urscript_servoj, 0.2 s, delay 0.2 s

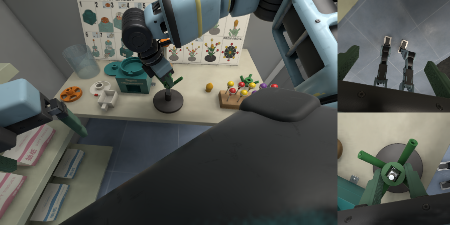R joints 139 32 -117 103 96 -94 155, 491 -239 121, -1 -41 -91, -100 0 0, 35. L joints 147 33 -97 122 -63 85 -94, 362 104 221, 0 0 -100, 0 -100 0, 110. Torso joints 419. Base. Camera 167 -38 456, 48 -31 -82, -54 -84 0
servoj([2.4174, 0.5661, -2.0430, 1.8056, 1.6827, -1.6444, 2.7094]) # right
rq_move(173) # right
servoj([2.5593, 0.5767, -1.7013, 2.1273, -1.0917, 1.4844, -1.6414]) # left
rq_move(0) # left
set_torso([0.419])
set_base([0.000, 0.000, 0.0000])

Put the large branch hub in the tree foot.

servoj([2.3420, 0.5526, -2.0823, 1.8054, 1.6149, -1.5757, 2.7455]) # right
rq_move(183) # right
servoj([2.5590, 0.5763, -1.7015, 2.1264, -1.0920, 1.4843, -1.6419]) # left
